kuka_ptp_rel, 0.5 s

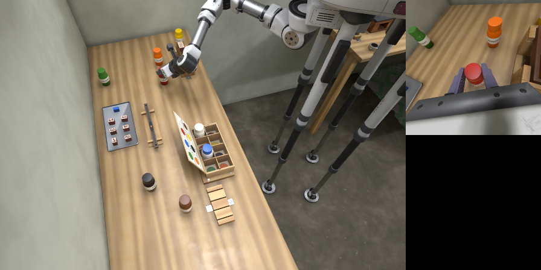R joints 27 97 -108 112 -137 93 119, 804 125 881, 70 -35 -62, -46 -89 -2, 36. Torso joints 620. Base. Camera 356 1015 1755, 15 -55 -82, -96 -26 0

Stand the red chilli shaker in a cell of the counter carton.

PTP_REL {A1 0.26, A2 1.57, A3 1.91, A4 1.48, A5 1.49, A6 0.82, A7 -1.07}
GRIP(0.0)
